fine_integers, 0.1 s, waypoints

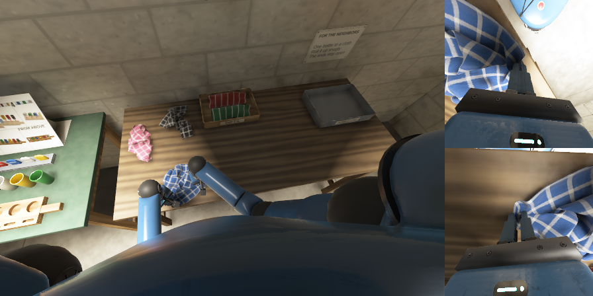R 385 33 14, 1 0 -100, -21 98 0, 13. L 316 215 24, 0 -1 -100, -70 71 0, 2. Base. Camera 93 -12 885, 47 -9 -88, -19 -98 0
38550,3340,1383,-3257,31192,37,1330,31626,21485,2374,11923,-29049,89,243,0,0,0

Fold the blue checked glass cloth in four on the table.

38484,3415,1162,-3258,31229,-13,571,31657,21477,2367,11861,-29078,98,368,-10,37,0
